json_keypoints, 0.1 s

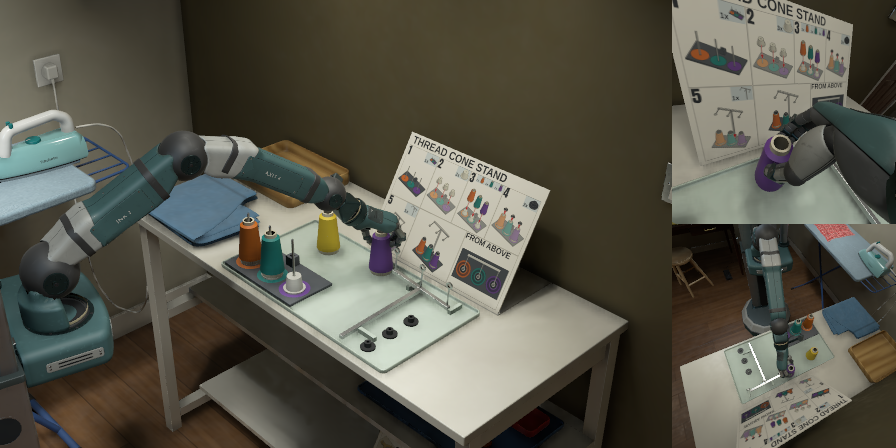R 818 2 93, 25 38 -89, 83 -56 -1, 37, tips 15 20 124, 23 71 126, 6 72 125. Base. Camera -206 -1654 1274, 41 76 -50, 87 -49 -1
{"arm": {"points": [788.1, -43.9, 199.7, 794.6, 17.9, 93.2, 841.9, -13.8, 92.9], "thumb": [15.3, 19.6, 124.4], "index": [23.5, 71.2, 125.6], "middle": [5.8, 71.8, 124.8]}, "base": [0.0, 0.0, 0.000]}

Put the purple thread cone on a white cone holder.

{"arm": {"points": [788.2, -44.1, 223.4, 800.8, 13.9, 117.0, 835.9, -9.6, 116.8], "thumb": [16.9, 46.1, 117.3], "index": [21.9, 57.3, 122.4], "middle": [5.5, 58.9, 120.8]}}
